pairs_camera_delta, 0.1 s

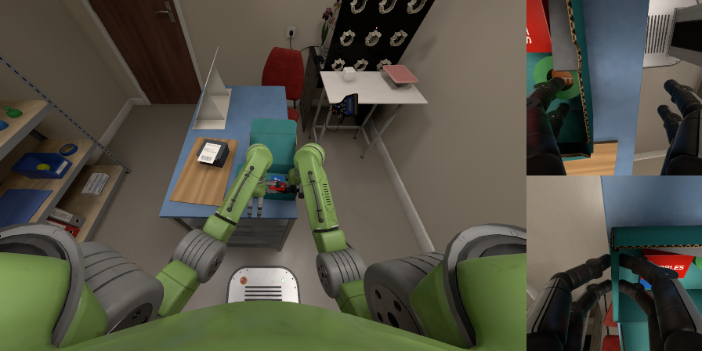R 141 46 760, 1 39 92, -100 -5 3, 3, tips 19 -8 145, 18 10 146, -18 10 145, -18 -8 146. L -30 105 738, -6 64 77, -7 76 -64, 120, tips 19 68 147, 18 -68 146, -18 -68 147, -18 68 147. Base. Head 0 57. Camera 1570, 0 -54 -84

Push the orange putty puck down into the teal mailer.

R: position x=+0 y=+3 z=+4 rotation rx=-0.1 ry=+0.0 rz=+0.0 grip=-3 thumb thumb_x=+0 thumb_y=+29 thumb_z=-19 index index_x=+0 index_y=-45 index_z=-34 middle middle_x=+0 middle_y=-42 middle_z=-32 ring ring_x=+0 ring_y=+43 ring_z=-32 | L: position x=+0 y=+5 z=+8 rotation rx=+0.1 ry=+0.0 rz=+0.0 grip=-1 index index_x=+0 index_y=+0 index_z=+0 middle middle_x=+0 middle_y=-1 middle_z=-1 ring ring_x=+0 ring_y=+0 ring_z=+0 | base forward=+0 left=+0 turn_left=+0.0
